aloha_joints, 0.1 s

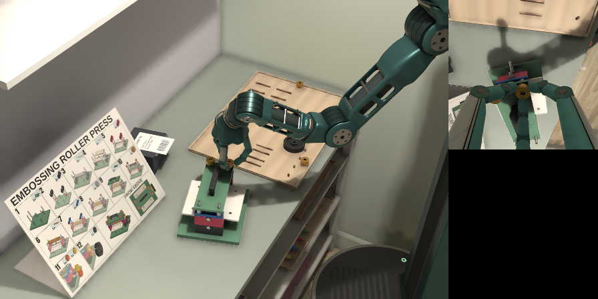R joints -19 32 88 -36 -99 -128, 561 98 134, 1 0 -100, -69 72 0, 23, tips 0 -21 151, 17 10 151, -17 10 151. Torso joints 695. Base. Camera 451 1415 1303, 7 -76 -65, -99 -10 1
[-0.334, 0.566, 1.540, -0.635, -1.728, -2.226, 0.16, 0.000, -0.021, 0.151, 0.017, 0.010, 0.151, -0.017, 0.010, 0.151, 0.695, 0.000, 0.000, 0.000]

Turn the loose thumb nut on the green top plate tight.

[-0.334, 0.567, 1.541, -0.635, -1.728, -2.226, 0.13, 0.000, -0.019, 0.150, 0.016, 0.009, 0.151, -0.015, 0.009, 0.151, 0.695, 0.000, 0.000, 0.000]
